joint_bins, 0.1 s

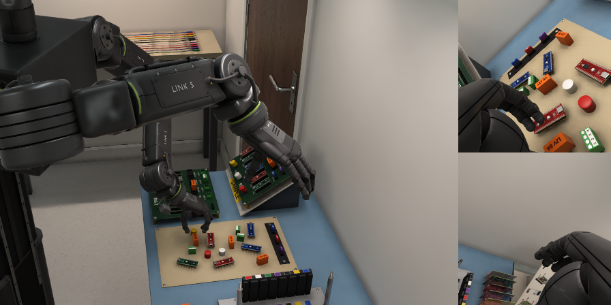R joints 122 34 -112 104 79 -67 73, 560 -101 502, 0 0 -100, 100 0 0, 81, tips 13 -10 103, 18 89 104, 3 90 105, -11 90 102, -24 88 86. L joints 15 55 -81 113 -13 -73 114, 311 252 53, 0 0 -100, -89 -46 0, 31, tips 12 -17 105, 20 -62 106, 5 -61 106, -9 -34 55, -18 -32 50. Torso joints 923. Base. Camera 640 -829 1020, -19 82 -54, 97 24 3

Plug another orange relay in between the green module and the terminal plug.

128 128 128 128 128 128 128 255 128 128 128 128 128 128 128 128 128 128 128 128 128 128 128 128 128 128 128 128 128 128 99 128 128 128 128 128 128 128 128 128 128 128 128 128 128 128 128 128 128 128
